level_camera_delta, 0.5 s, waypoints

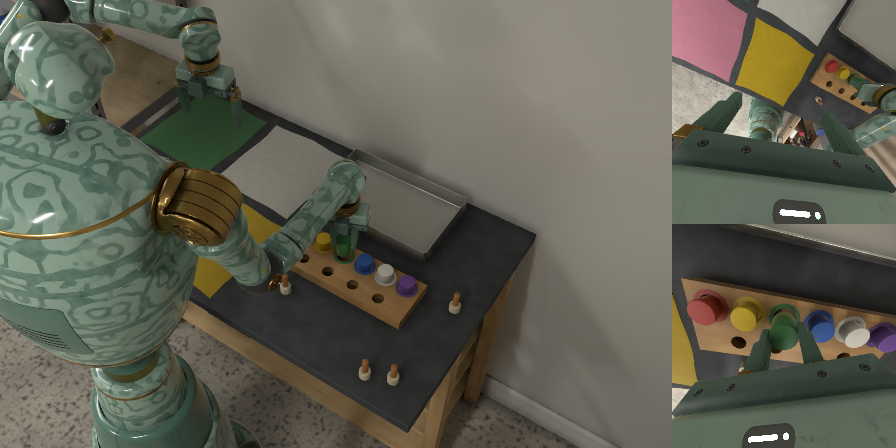R 19 1333 1129, 0 100 0, 98 0 -19, 35. L -264 1024 1224, 0 100 0, 94 0 -35, 110. Base. Camera 1413, 0 75 66, 100 0 0

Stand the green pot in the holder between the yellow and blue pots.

R501505498500500500486 L500500500 B500500500
